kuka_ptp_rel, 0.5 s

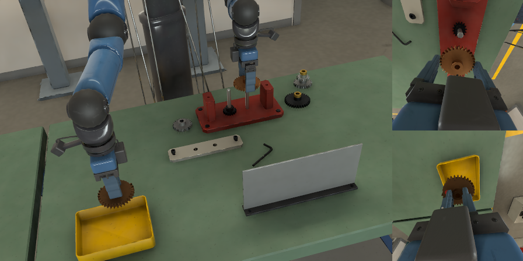R joints 27 41 54 0 -96 -100, 601 -485 150, 0 0 -100, 95 -30 0, 25. L joints -31 2 110 0 -112 -82, 387 35 126, 0 0 -100, -92 39 0, 84. Torso joints 845. Base. Camera 1275 -585 807, -70 34 -63, 50 86 -10

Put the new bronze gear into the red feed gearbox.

R: PTP_REL {A1 0.01, A2 0.06, A3 -0.15, A4 0.00, A5 0.07, A6 -0.01}
R: GRIP(15.4)
L: PTP_REL {A1 -0.11, A2 -1.29, A3 -6.08, A4 0.00, A5 7.35, A6 0.11}
L: GRIP(73.0)
